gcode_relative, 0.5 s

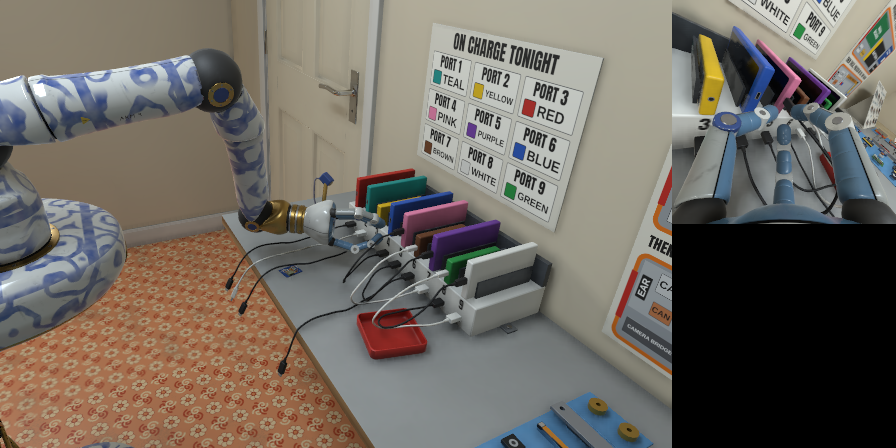R 698 -39 879, 83 -55 -3, -55 -83 0, 18, tips 0 -16 146, 15 9 147, -15 9 146. Base. Camera 198 -784 1367, 42 77 -47, 89 -46 4

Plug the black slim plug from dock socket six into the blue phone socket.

G91 G1 X-20.1 Y10.2 Z18.7 A0.0 B0.0 C0.0 S24.5
M100 (thumb) 0.0 -5.0 0.8
M100 (index) 3.0 1.4 0.5
M100 (middle) -2.8 1.1 -0.5
